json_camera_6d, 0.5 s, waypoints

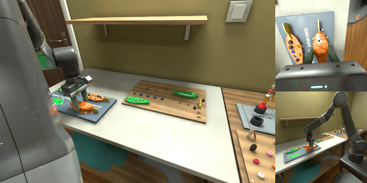R -264 59 631, 3 86 52, -38 49 -78, 46. Base. Camera 421, -3 -85 -53
{"arm": {"position": [-0.264, 0.059, 0.631], "rotation": [0.923, 0.176, -0.343, -0.385, 0.488, -0.784], "gripper": 0.046}, "base": [0.000, 0.000, 0.000]}

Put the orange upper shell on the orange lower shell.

{"arm": {"position": [-0.265, 0.062, 0.631], "rotation": [0.922, 0.175, -0.344, -0.385, 0.491, -0.781], "gripper": 0.040}, "base": [0.000, 0.000, 0.000]}
